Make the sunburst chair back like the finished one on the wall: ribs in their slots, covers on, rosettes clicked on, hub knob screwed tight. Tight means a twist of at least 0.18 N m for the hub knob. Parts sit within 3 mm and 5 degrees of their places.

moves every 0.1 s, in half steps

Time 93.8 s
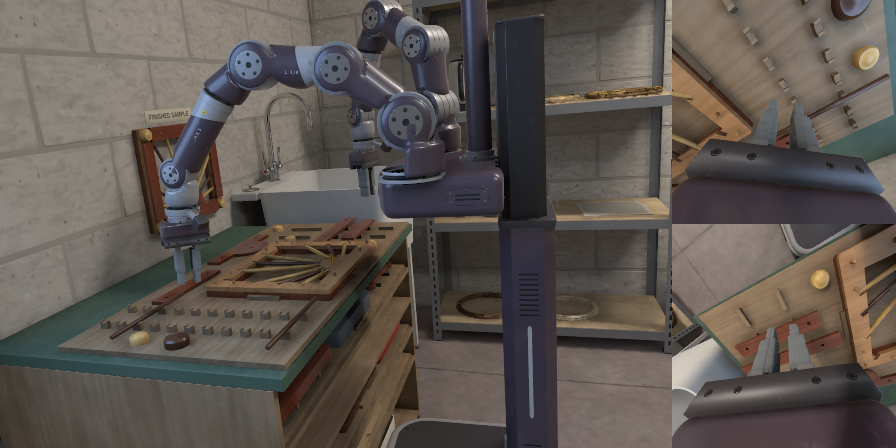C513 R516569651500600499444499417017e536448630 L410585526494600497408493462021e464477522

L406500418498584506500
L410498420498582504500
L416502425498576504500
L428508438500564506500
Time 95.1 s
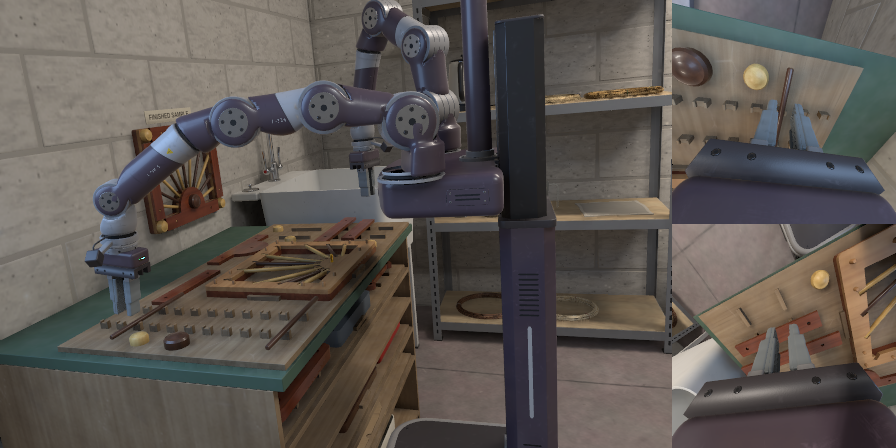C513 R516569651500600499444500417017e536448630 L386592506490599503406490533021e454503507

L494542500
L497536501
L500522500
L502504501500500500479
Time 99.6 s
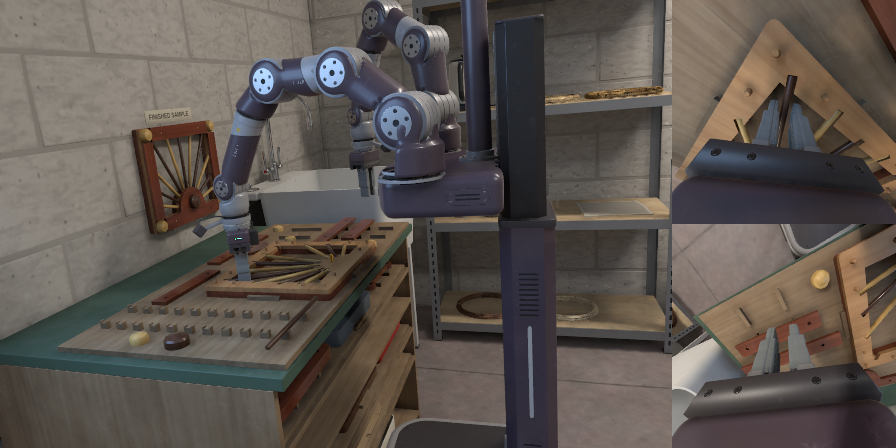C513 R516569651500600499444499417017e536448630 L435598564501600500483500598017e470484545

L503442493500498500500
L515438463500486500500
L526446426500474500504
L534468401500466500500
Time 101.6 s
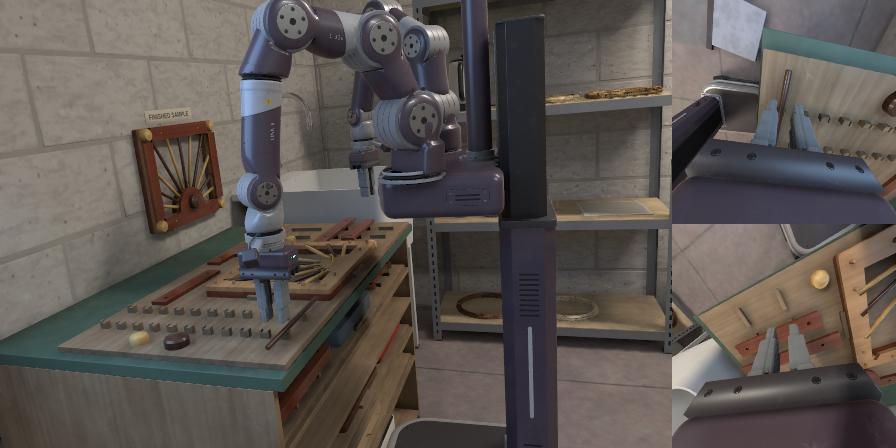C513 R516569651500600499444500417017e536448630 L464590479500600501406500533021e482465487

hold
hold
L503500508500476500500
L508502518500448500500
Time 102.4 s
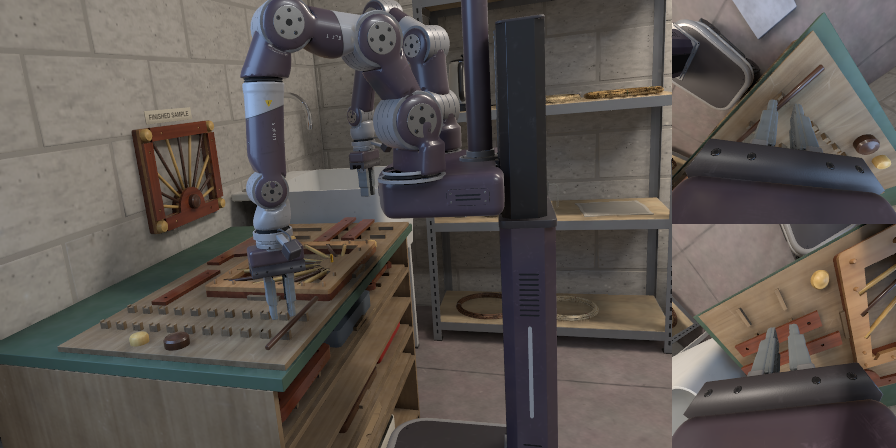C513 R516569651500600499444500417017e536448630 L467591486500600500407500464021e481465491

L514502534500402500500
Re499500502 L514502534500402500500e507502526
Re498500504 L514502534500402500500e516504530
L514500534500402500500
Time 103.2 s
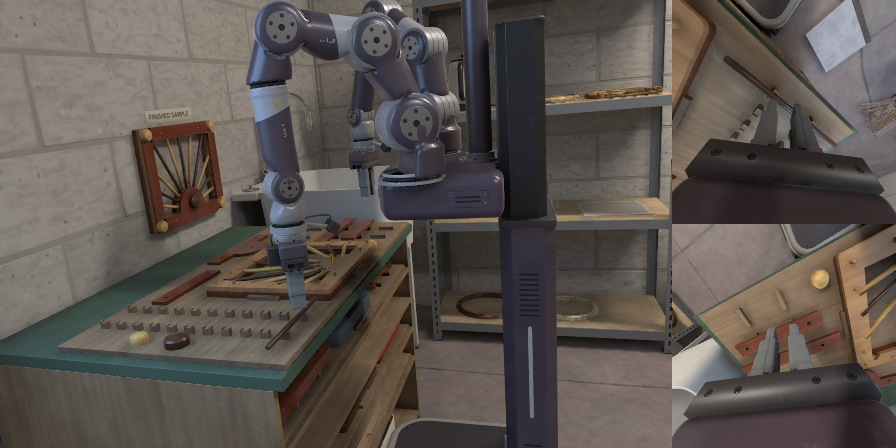C513 R516569651500600500444500417017e535448630 L473592501500600499530499405021e480465502

L512500533503404499500
L512500533502406501500
L512500529502416501500
L508502523502430501500
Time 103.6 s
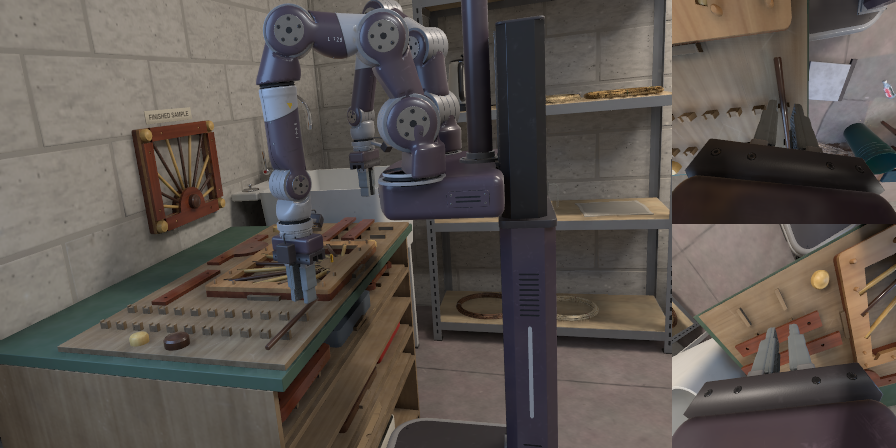C513 R516569651500600499444500417017e535448630 L475593508501600499585499447021e483466509

L505512515500454500500
L504522506500480500500
L502528501
L501526498
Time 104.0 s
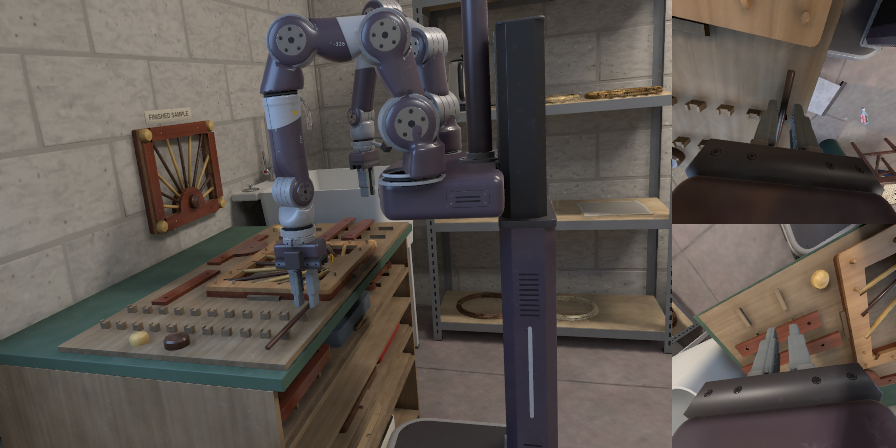C513 R516569651500600499444500417017e535448630 L476597510501600499594499467021e483471510

L501514498e542522498
L503504499502500501479
hold
hold
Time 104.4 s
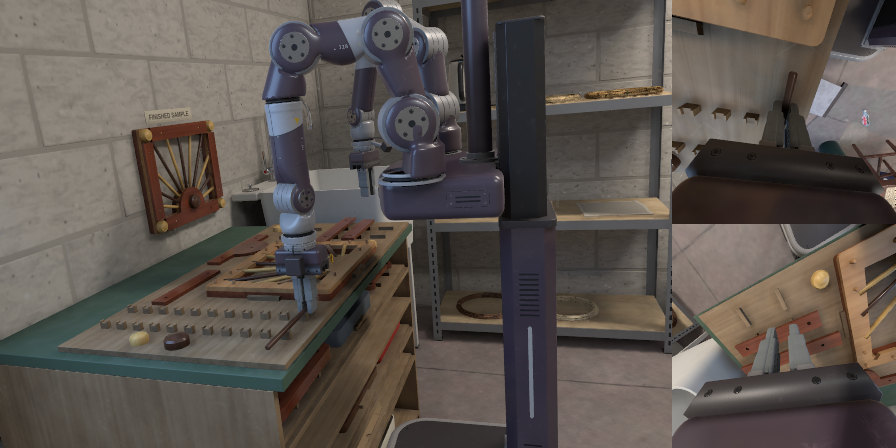C513 R516569651500600499444500417017e535448630 L476599510500600500594500467009e484473510

hold
L502494501e493494501
Re501500498 L502470501e492468503
L500444506500506500500
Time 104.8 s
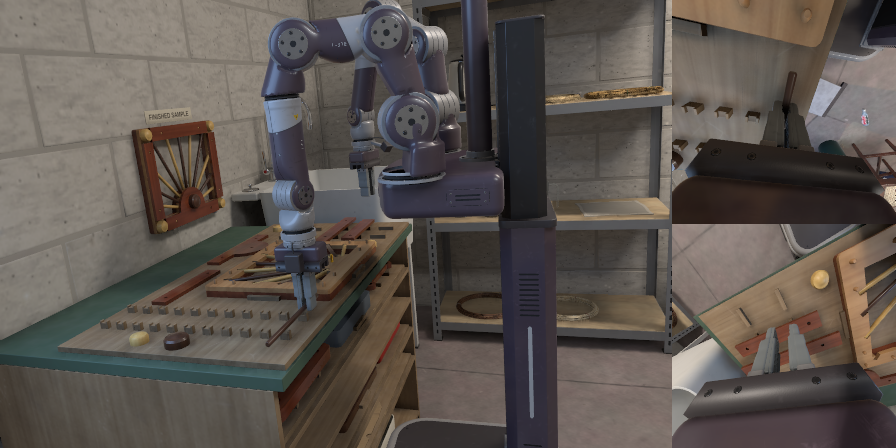C513 R516569651500600499444500417017e535448630 L476596510501600500594499467008e484470510

L500444541500528500500
L498456579500554500500
L496474604501570498500
L496490621501578498500
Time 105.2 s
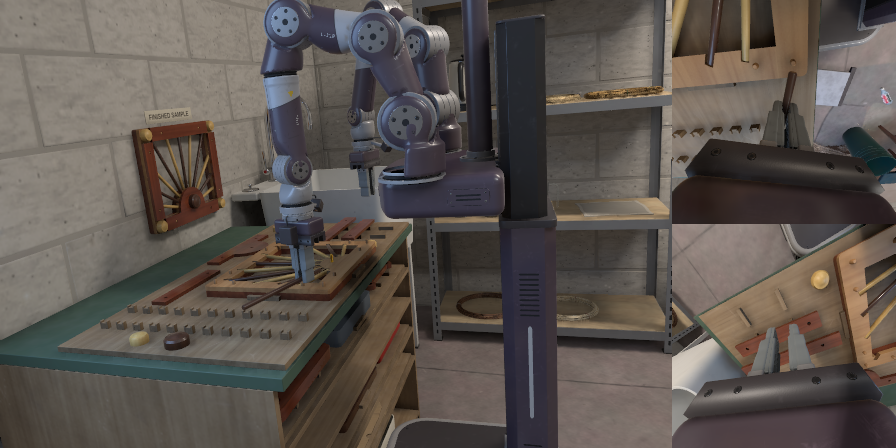C513 R516569651500600500444500417017e536448630 L475587525501600499577499437008e482460524

L494498625503582499500
L495498623504582500500e515504590
L495496623504582500500
L492494631502588501500
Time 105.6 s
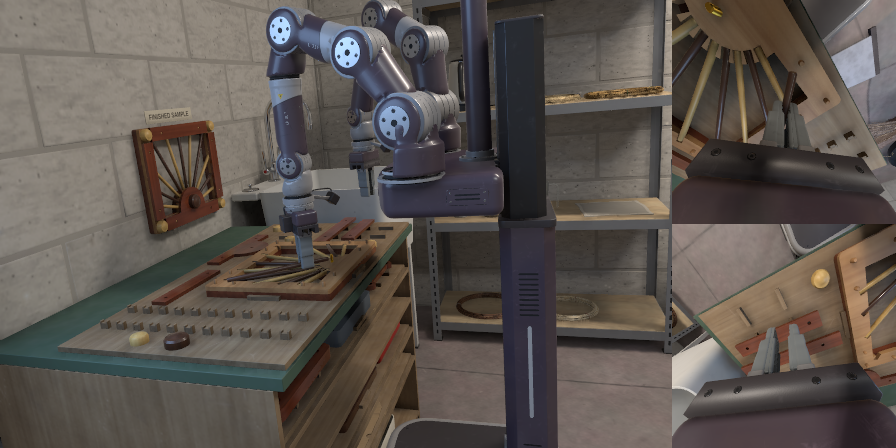C513 R516569651500600500444500417017e536448630 L474587551501600500527500404008e484461545

L493494629500586500500
L497498624502582501500
L496500621503580499500
L497498613503576499500
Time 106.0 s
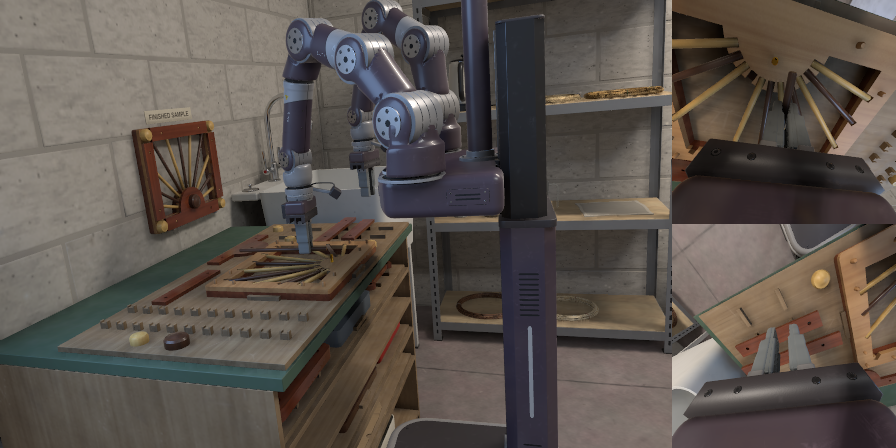C513 R516569651500600499444500417017e536448630 L472587579501600499465499406008e490466559

L499498599504568500500
L498500584504558502500
L498510562502542501500
L499520545502530501500
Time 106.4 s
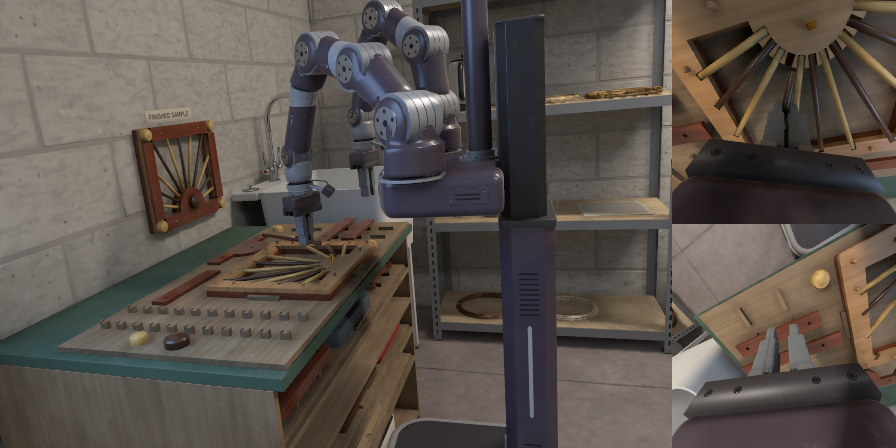C513 R516569651500600499444500417017e536448630 L471588597500600499429500429008e493472567

L499522523502516501500
L500516504
L501508498
hold
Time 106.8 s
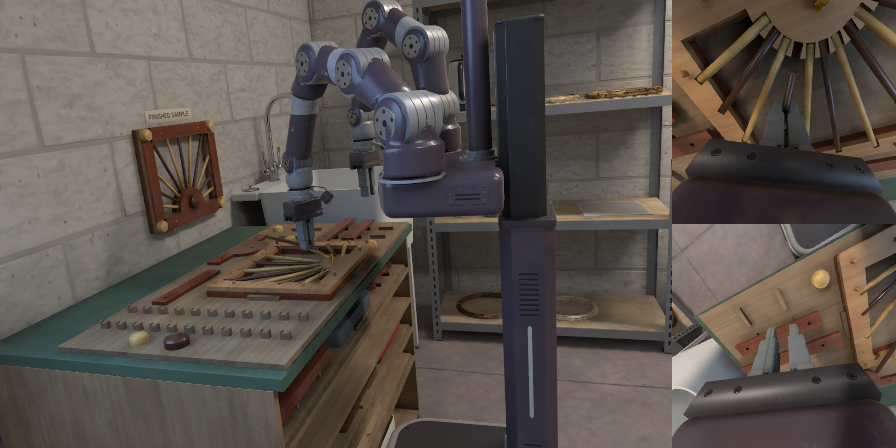C513 R516569651500600499444499417017e536448630 L471592600500600500424500434008e493476569

hold
hold
hold
L513506484
L523512470
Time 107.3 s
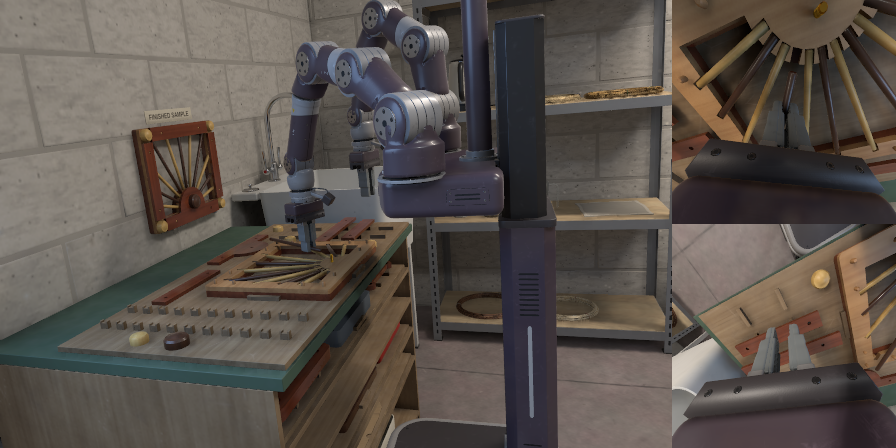C513 R516569651500600499444499417017e536448630 L473593598500600500424500434008e493476569

L522516472
L515518480
L509522489
L504520495
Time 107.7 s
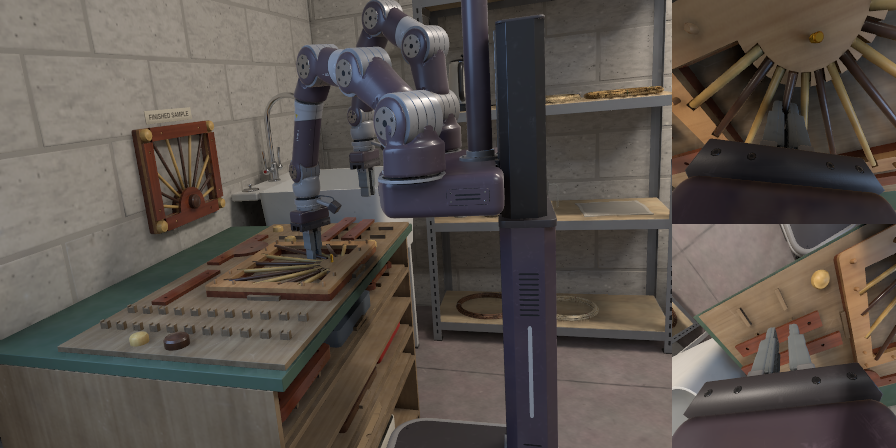C513 R516569651500600499444499417017e536448630 L476598595500600500424500435008e493477569

L501510498
hold
hold
hold
L501498498500500500510
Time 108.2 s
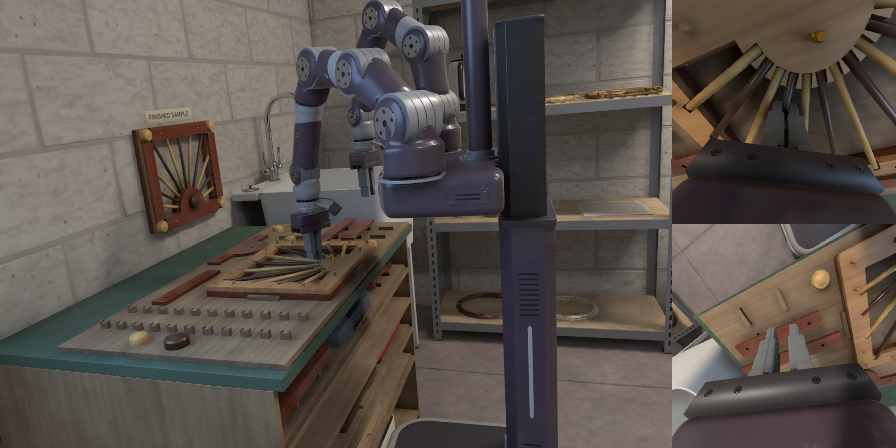C513 R516569651500600499444499417017e536448630 L476599595500600500424500434008e493478570

R501500498500504500534 L501492498500500500509
R494508504500524500500 L501468498
R487518512502548501500 L501444492
R482526518502570501500 L498432467500492500500
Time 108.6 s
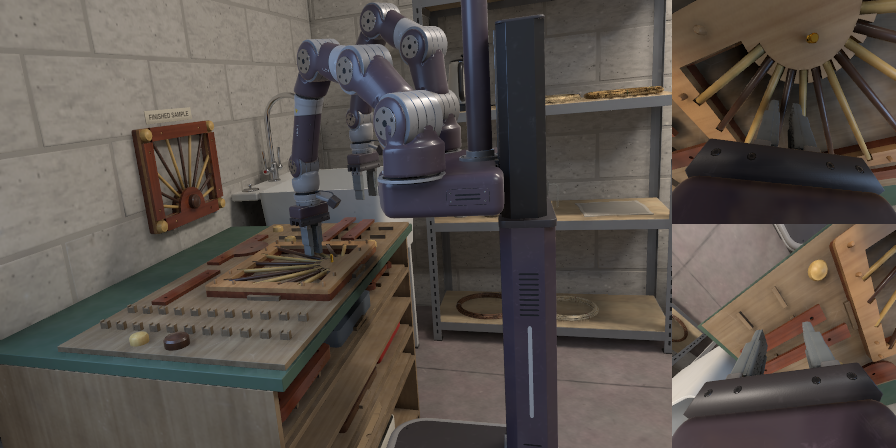C513 R515571653500600500429500429051e534450632 L476592594500600500424500434017e494473568

R478534523500588500500 L494432435500484500500
R475536524503596499500 L493450406500478500500
R473536524503594499500 L491472389498474499500
R475536524502588501500 L489480379498470499500
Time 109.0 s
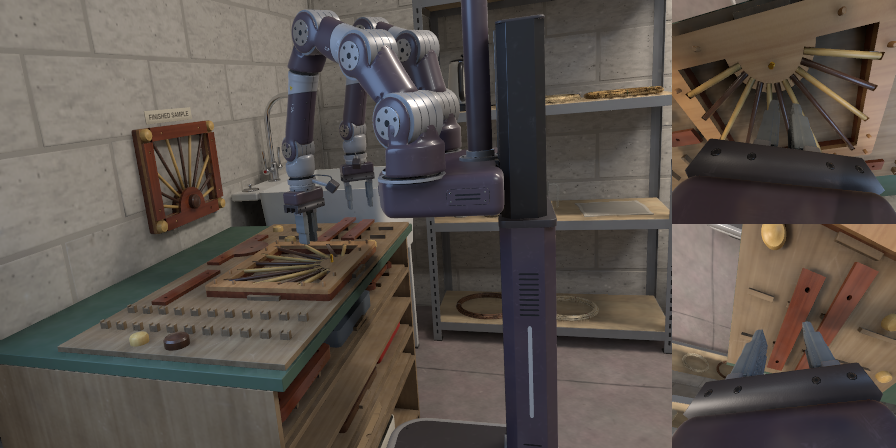C513 R509579658500600500400500491051e527458639 L474581576500600500436500423017e493460555

R480536522502576501500 L490480377498470499500
R488536513502552501500 L491482378498472499500
R494534504502528501500 L491482380498472499500
R497520501 L491482380497470501500
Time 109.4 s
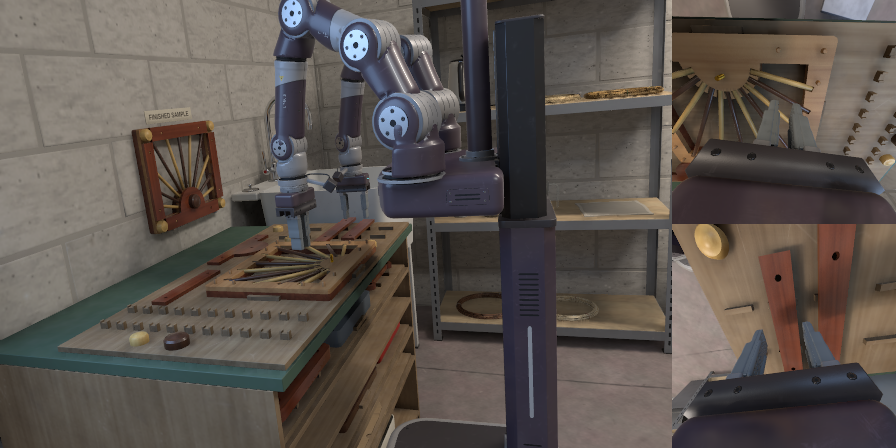C513 R506588662500600500405500533051e523466643 L472577550501600501454501411017e489453538

R500504500502502501500 L491482378497470501500
L491482378498472499500
L490480377498472499500
L491480378497470501500
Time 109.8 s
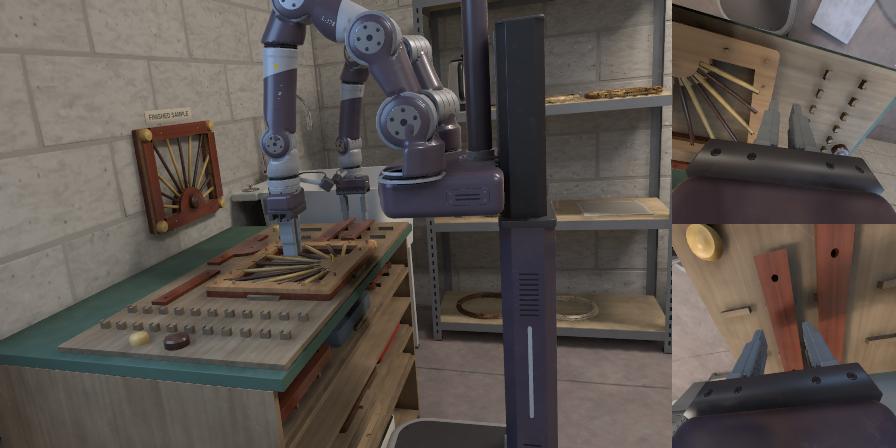C513 R506589662500600500406500534051e522466644 L470573524501600501475501403017e488449519

R501498498 L493482380497472501500
L491484389498474499500
L493486406498478499500
L495490427496482500500
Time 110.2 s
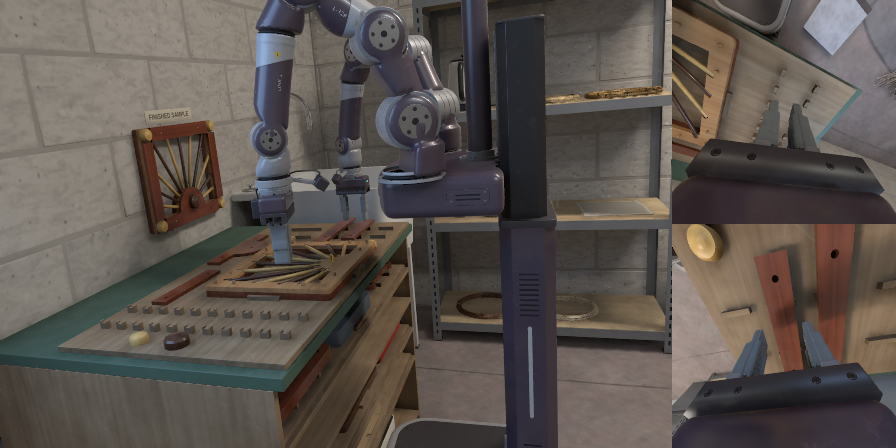C513 R506589662500600501406500533051e522466644 L468570501500600502494502400017e490446504

L497492449496488500500
L500494474
hold
hold
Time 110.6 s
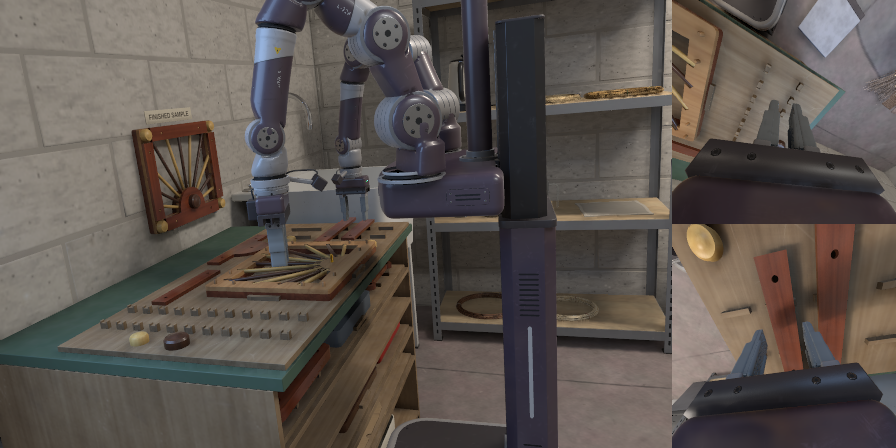C513 R506589662500600501406500533051e522466644 L467569494500600500500500400017e491446500

hold
R502518501499500502500
R502538501
R501542503
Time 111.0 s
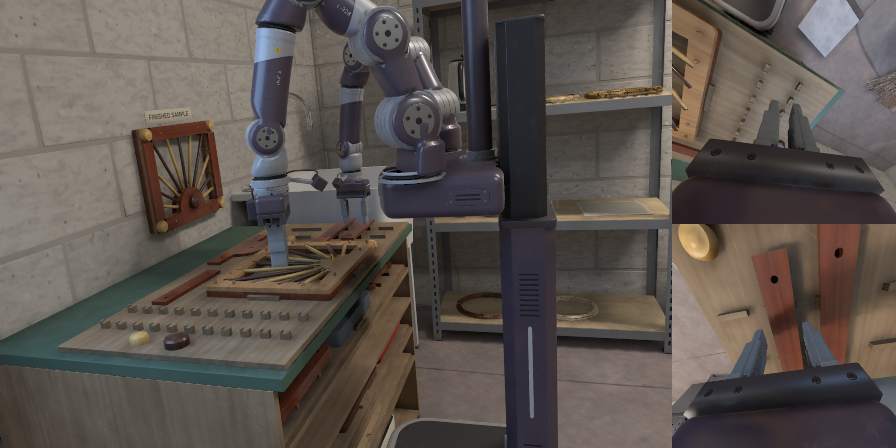C513 R505593662500600500406500533051e521470646 L467569494500600500499500400017e491446500

R502536501
R503520499
R503504499501500503460
R500498500501500503460
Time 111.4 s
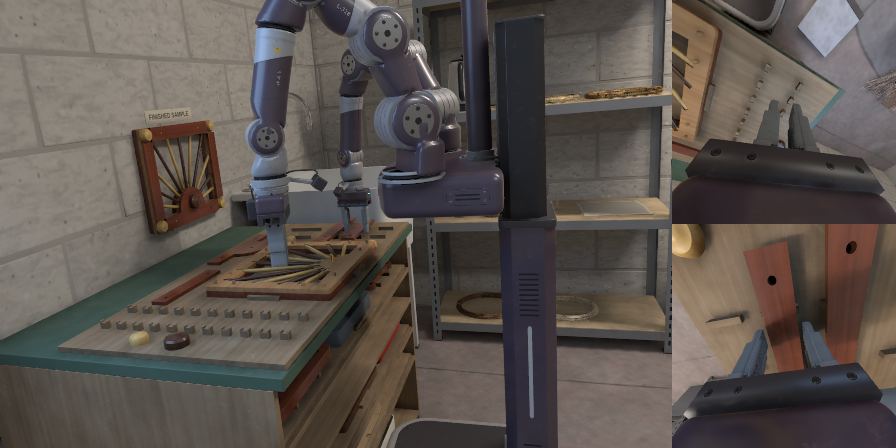C513 R506598662499600500406499533039e520474648 L467569494500600500499500400017e491446500

R501498498500500500461
hold
R502494501
R502470501
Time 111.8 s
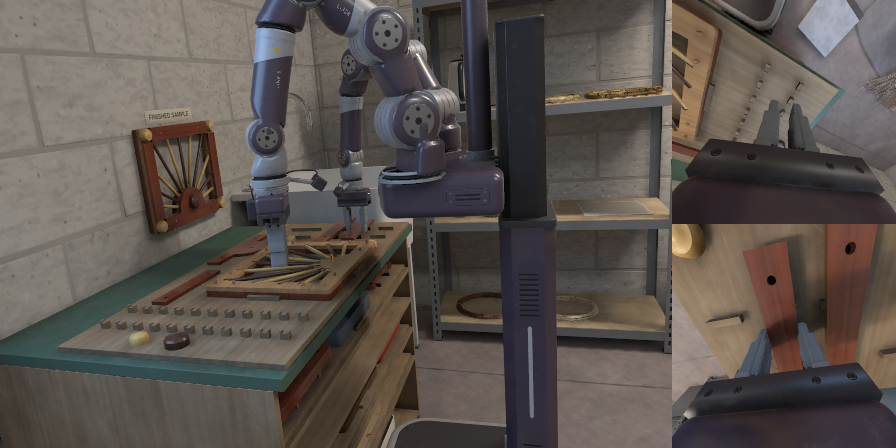C513 R506598662499600500406499533038e520474647 L467569494500600500499500400017e491446500

R500448496500496500500
R487440473500470500500
R473448450500444500500
R464470434498426499500
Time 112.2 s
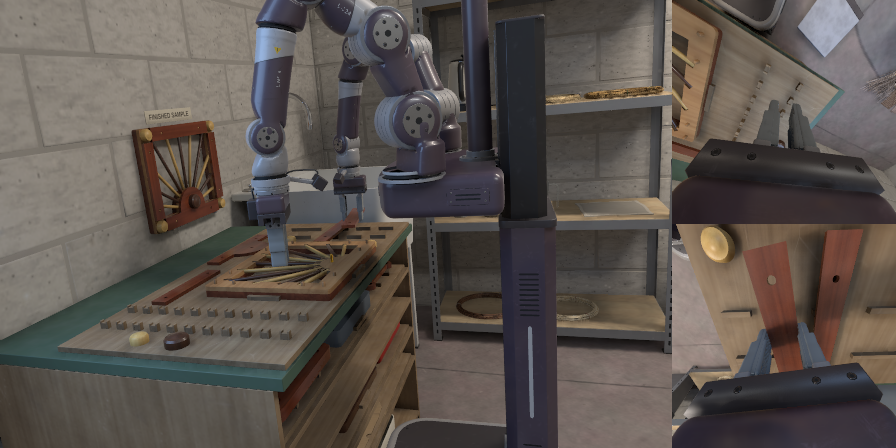C513 R502586657499600501401499511038e521464640 L468569494500600500499500400017e491446500

R460490428498418499500
R459498425498414499500
R459500425498414499500
R462500428497416501500
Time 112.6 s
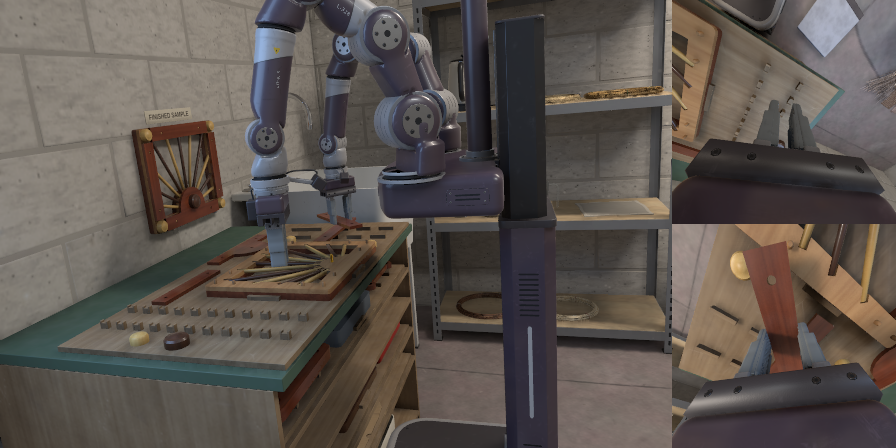C513 R493585641500600500414500449038e514463629 L467569494500600500499500400017e491446500

R465500432499422502500
R468498441499432502500
R471500449497442501500
R479504461498454499500
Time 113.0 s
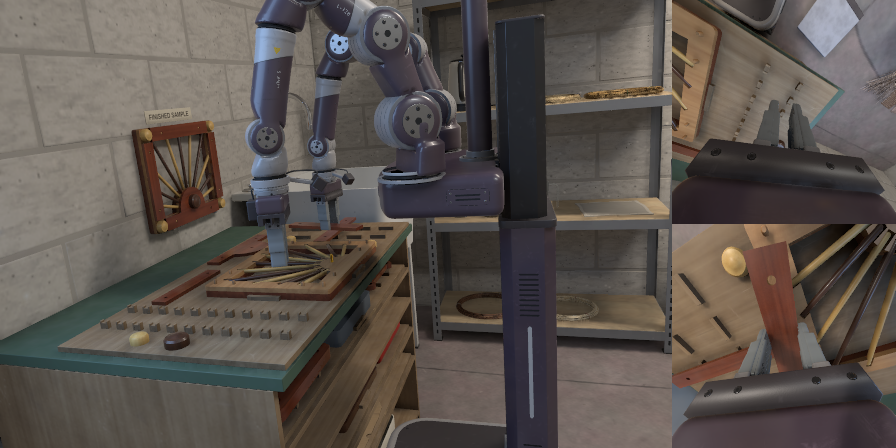C513 R486585627500600500451500413038e509463620 L467569494500600500499500400017e491446500

R485510472500466500500
R492514484499480502500
R499514493
hold
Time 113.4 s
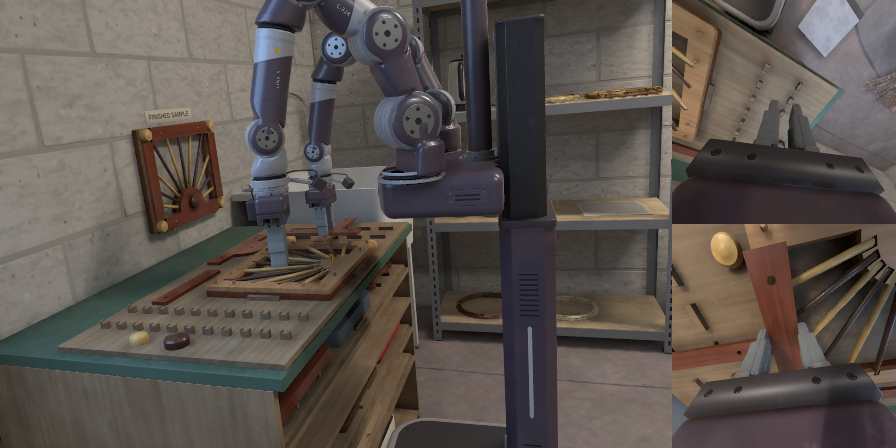C513 R484588623500600500467500406038e507466617 L467569494500600500499500400017e491446500

R502500501500500500500
hold
hold
hold
R500514500
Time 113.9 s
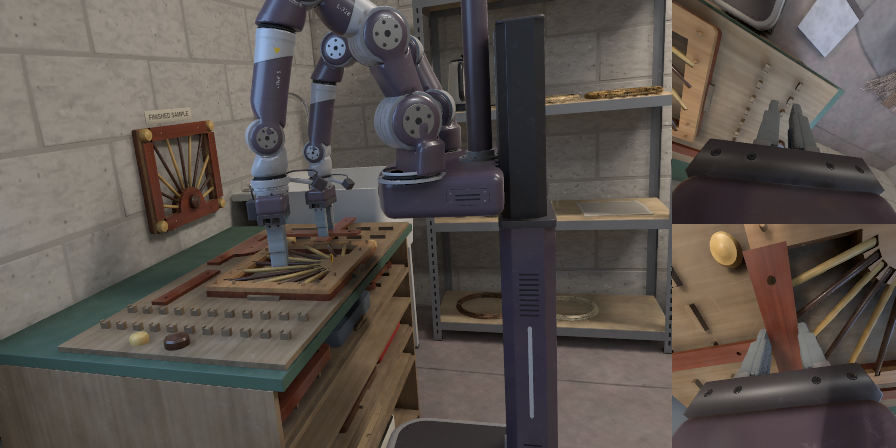C513 R484588623500600500467500406038e506466617 L467569494500600500499500400017e491446500

R500526500
R500528500
R502524501
R502512501
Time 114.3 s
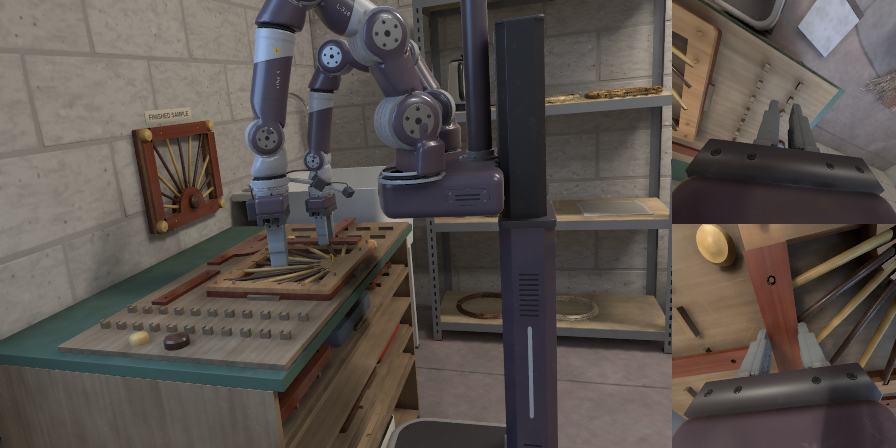C513 R483595623500600500467500406038e503471618 L467569494500600500499500400017e491446500

hold
hold
hold
R502500501500500500510
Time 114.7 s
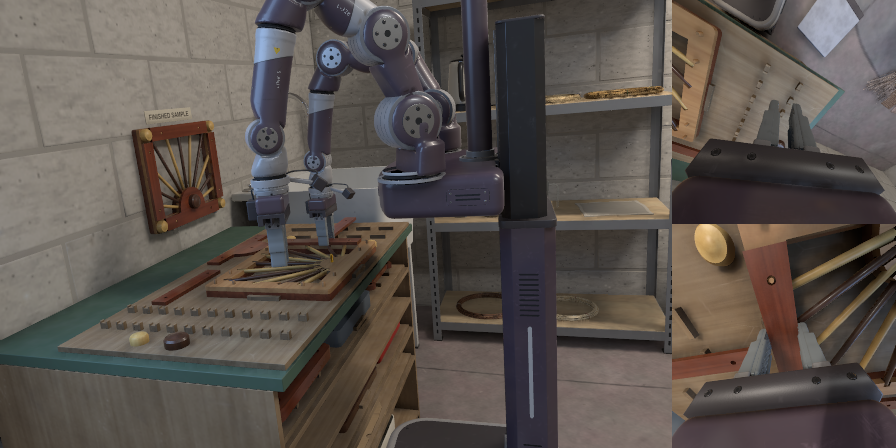C513 R483595623500600500467500406039e503471618 L467569494500600500499500400017e491446500

R502494501500500500508
R502472501
R503450508500494500500
R508450540500466500500
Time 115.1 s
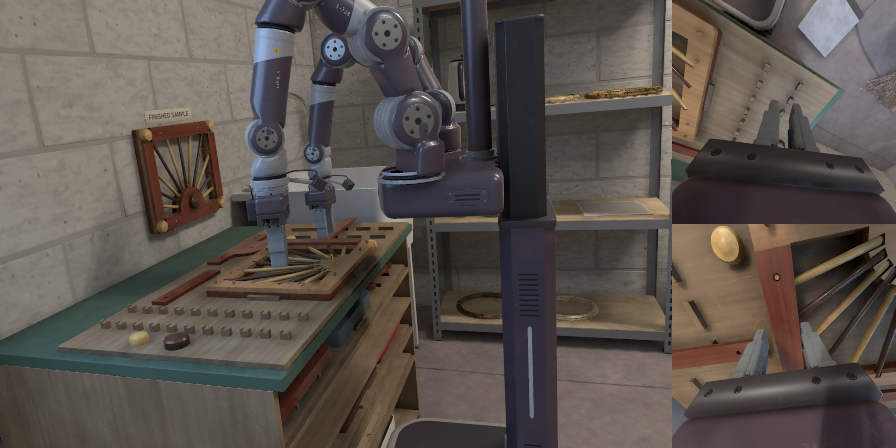C513 R484588625500600500473500404046e506466618 L467569494500600500499500400017e491446500

R512464576500438500504
R516482597500422500500
R517494606500414500500
R519500607500414500500
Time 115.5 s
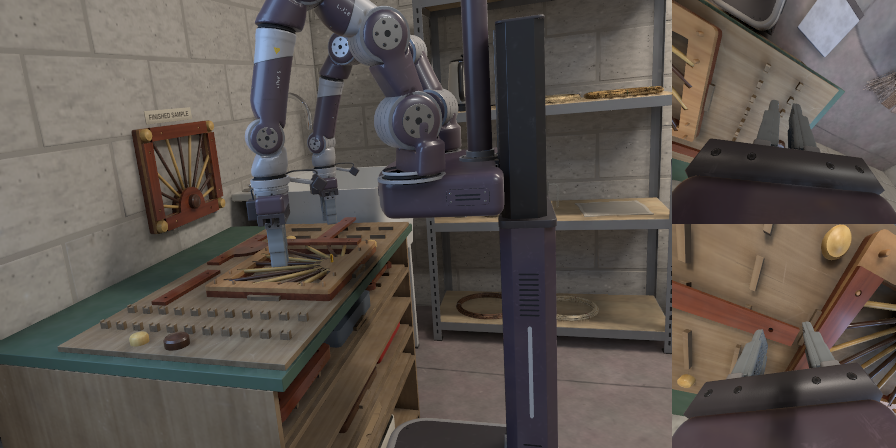C513 R487584647500600499532499405050e512464630 L467569494500600500499500400017e491446500

R519500607502414501500
R517498606502414501500
R518498604502414501500
R517502596502422501500
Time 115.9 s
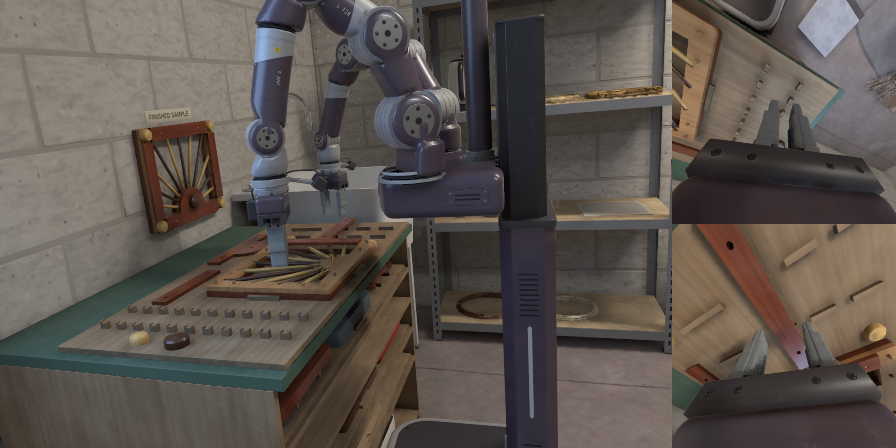C513 R490584670500600499583500444050e517468643 L467569494500600500499500400017e491446500

R513506579502436501500
R510518549503460499500
R504526521503484499500
R501516507502494501500 L501500498
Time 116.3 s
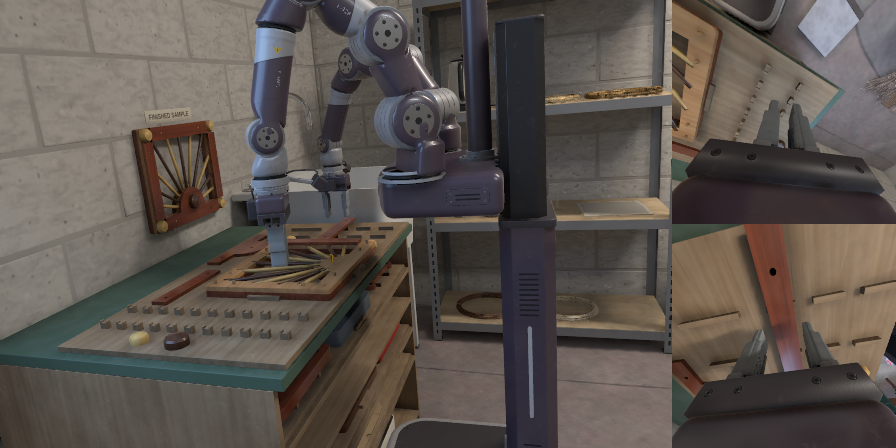C513 R491589679500600499594500467050e518474650 L467569494500600500499500400017e491446500

R502504501
hold
hold
hold
R502518496502500501500
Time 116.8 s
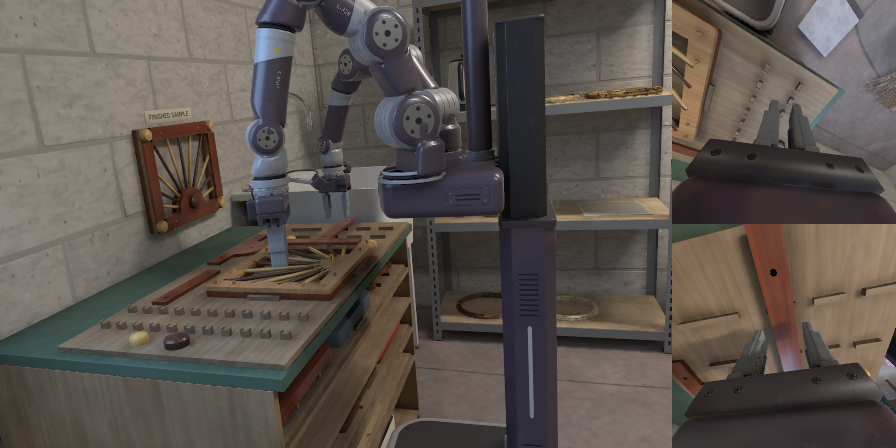C513 R491589679500600500594500467050e518474650 L467569494500600500499500400017e491446500

R502538496
R502542496502500501500
R500536500
R500520500
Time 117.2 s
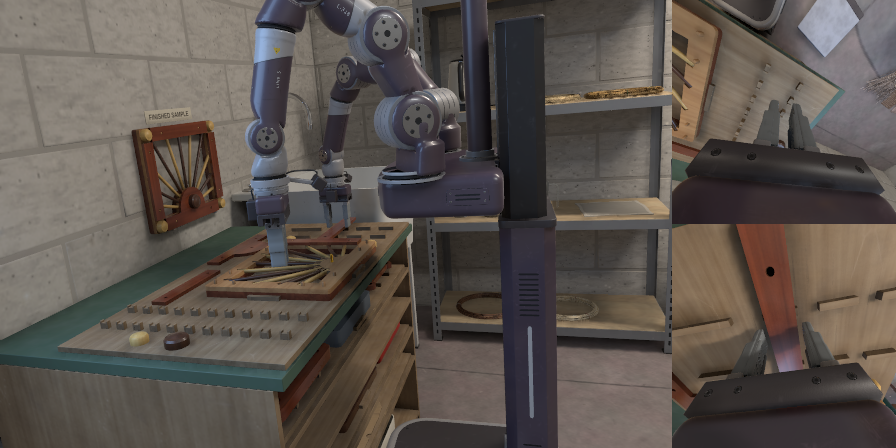C513 R491598679500600501594501467050e515481652 L467569494500600500499500400017e491446500

R503504499502500501460
R503498499500500500460
R501498498500500500461
hold
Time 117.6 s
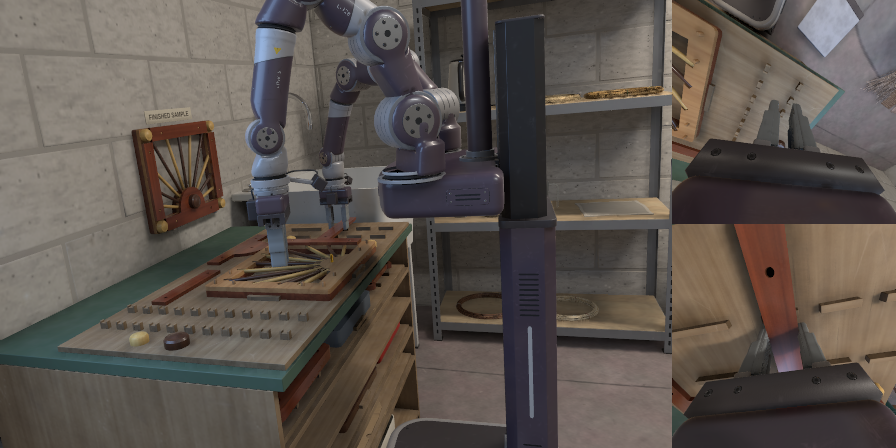C513 R491598679500600501594501467038e515481652 L467569494500600500499500400017e491446500

R503492499
R503466499
R497442492
R474440463
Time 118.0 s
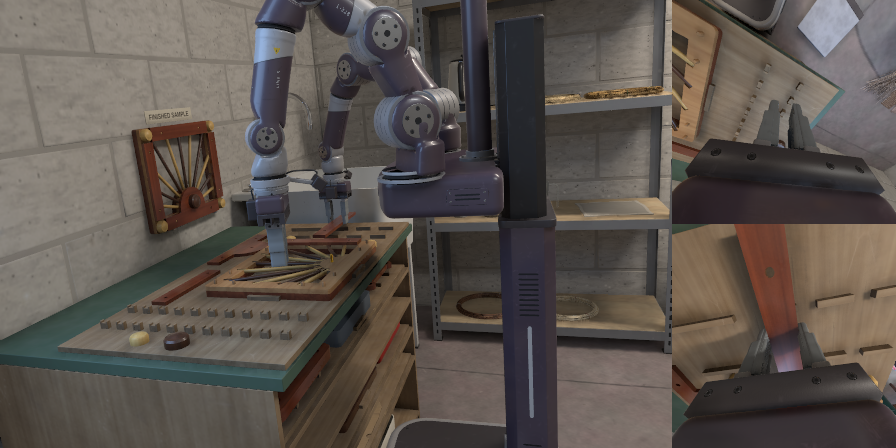C513 R491592678499600502594501467038e517476650 L467569494500600500499500400017e491446500

R450452432
R434474413
R427490403
R425498398
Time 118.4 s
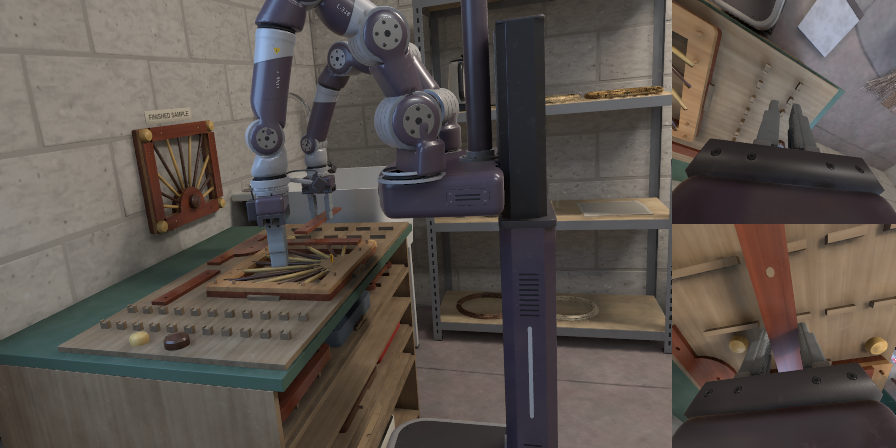C513 R478586660500600502594501467038e509471637 L467569494500600500499500400017e491446500

R425500398
R427500399497500501500
R425500398
R425500398
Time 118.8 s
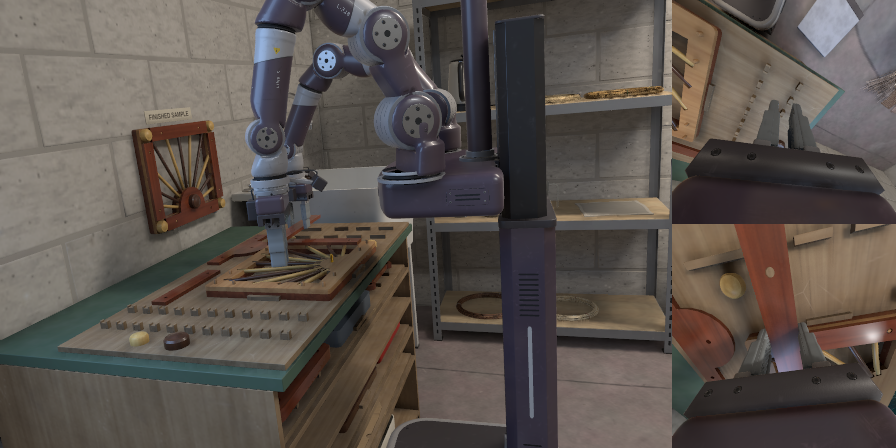C513 R461586638500600502594500467038e500473623 L467569494500600500499500400017e491446500

R427500399
R428500402
R431500405
R438500414
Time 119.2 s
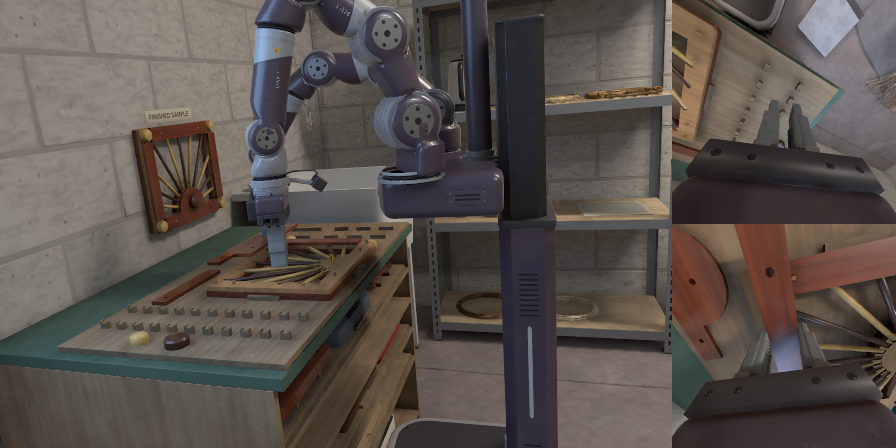C513 R445586616500600501594500467038e492478610 L467569494500600500499500400017e491446500

R446500426
R458502444497500501500
R470506457
R482510475
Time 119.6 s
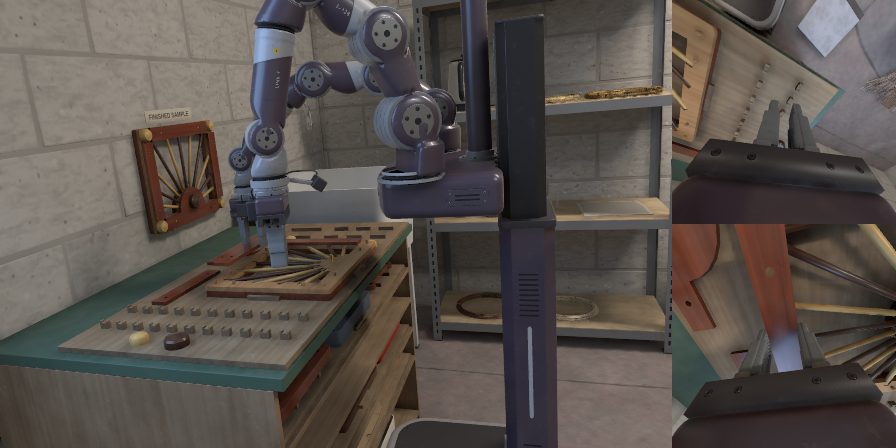C513 R435587603500600501594500467038e488484602 L467569494500600500499500400017e491446500

R493514491
hold
R502502501
hold
hold
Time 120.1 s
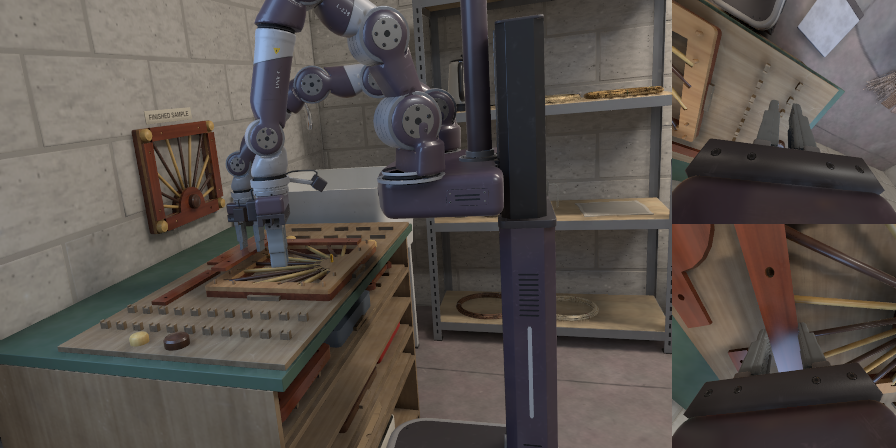C513 R434589602500600500594500467038e487487602 L467569494500600500499500400017e491446500

hold
hold
hold
R503496503
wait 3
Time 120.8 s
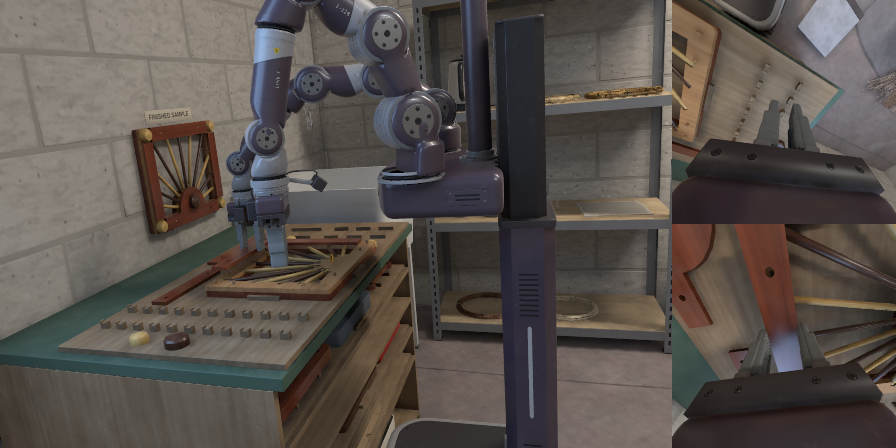C513 R434589602500600500594500467038e487486602 L467569494500600500499500400017e491446500

R502512501499500497500
R502524501500498496500
R502526501
R502520501
